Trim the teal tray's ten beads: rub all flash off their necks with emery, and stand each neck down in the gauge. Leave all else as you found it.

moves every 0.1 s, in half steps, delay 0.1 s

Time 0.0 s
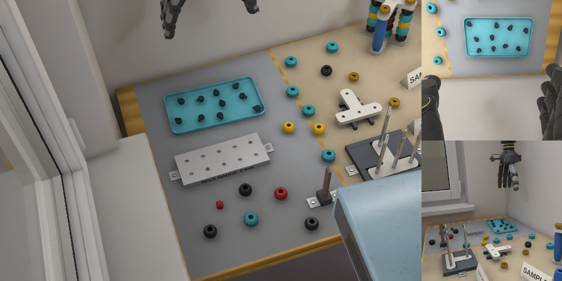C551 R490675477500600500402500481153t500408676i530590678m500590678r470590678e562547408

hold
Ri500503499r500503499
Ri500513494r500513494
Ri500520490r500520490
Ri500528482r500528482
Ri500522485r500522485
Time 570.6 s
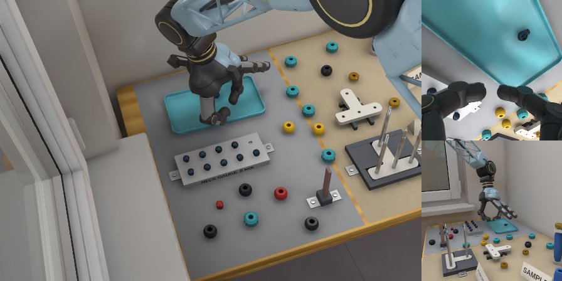C551 R496721453523597504563482575015t500480658i530625657m500518660r470623659e539589377

R473516560518574508500
R476514554517568507500
R484510542511552503500
R489508526510534502500
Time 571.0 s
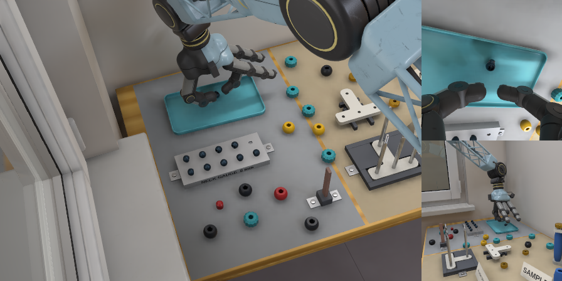C551 R491724465520598503592480534015t500480658i530625657m500518660r470623659e534598380

R495504512506516500500
R498500504
hold
hold
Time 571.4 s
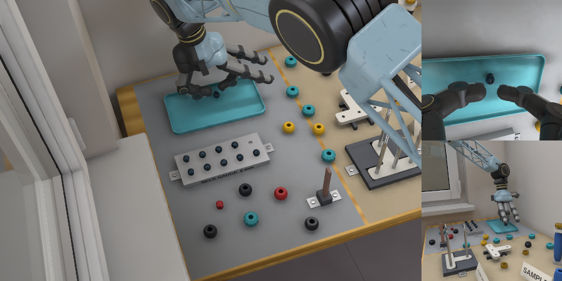C551 R489725468520598504596479518015t500480658i530625657m500518660r470623659e532603381

hold
R500508503
R498518507500496500500
R500522506
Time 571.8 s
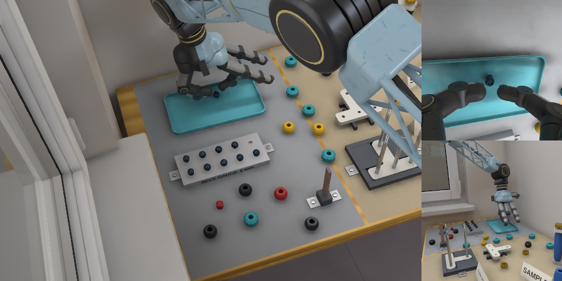C551 R489726469520598504596480519015t500480658i530625657m500518660r470623659e532603381

R500518503
R500508500
R500502500
hold
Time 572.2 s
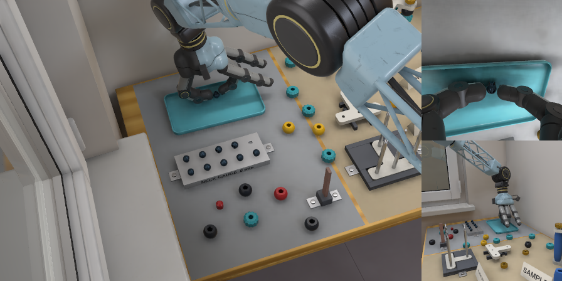C551 R489730470520598504596479520015t500480658i530625657m500518660r470623659e531606382

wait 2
Rt500504500m500497500r500502498
Rt500505500m500495500
Rt500505500
Rt500504500m500495500
Rt500500499m500499499
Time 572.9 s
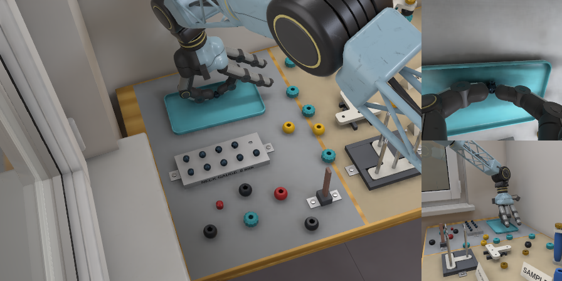C551 R489730470520598504596480520008t500483658i530625657m500515660r470622660e531605382

Rt500500498i500495504m500497498r500500499
Ri500493506r500498502
Rt500502499i500493506m500496499r500497502
R500494500i500493506r500499501
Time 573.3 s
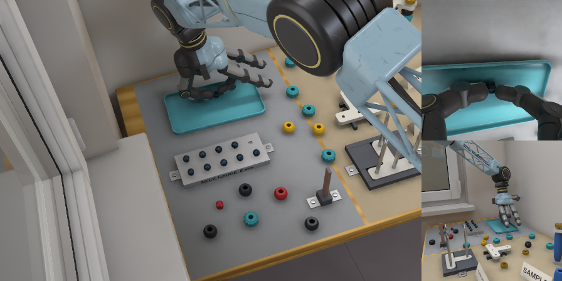C551 R489730470520598504596479520008t500483658i530620661m500514660r470618663e531606382

R500484500i500493505r500499500
R500476500
R500476500
R500484500i500498501m500497498r500496503e510488499
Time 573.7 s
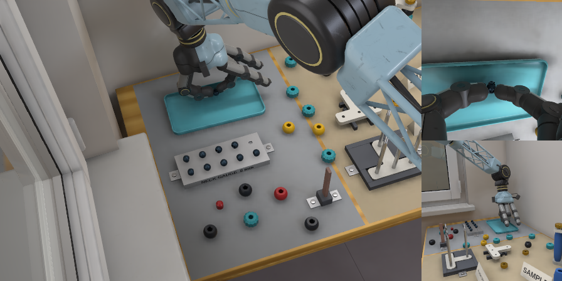C551 R489726470520598504596480520008t500483658i530612666m500514661r470616664e532603382

R500492500i500498501r500494504
hold
hold
R505500490497482500500
